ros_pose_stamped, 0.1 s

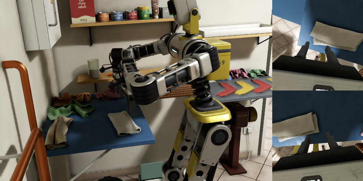R 364 -166 122, 1 0 -100, 14 -99 0, 54. L 336 59 111, 0 0 -100, 15 -99 0, 55. Base. Camera 452 1213 588, -12 -94 -31, -99 14 -5
right_pose: {position: {x: 0.3640, y: -0.1662, z: 0.1219}, orientation: {x: -0.997, y: -0.072, z: -0.004, w: 0.001}}
right_gripper: {position: 0.0538}
left_pose: {position: {x: 0.3360, y: 0.0589, z: 0.1110}, orientation: {x: 0.997, y: 0.076, z: 0.001, w: 0.000}}
left_gripper: {position: 0.0549}
base: {forward: 0.0000, left: 0.0000, turn_left: 0.000}

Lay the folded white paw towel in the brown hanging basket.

right_pose: {position: {x: 0.3640, y: -0.1663, z: 0.1219}, orientation: {x: -0.997, y: -0.072, z: -0.004, w: 0.001}}
left_pose: {position: {x: 0.3360, y: 0.0594, z: 0.1115}, orientation: {x: 0.997, y: 0.073, z: 0.000, w: 0.000}}
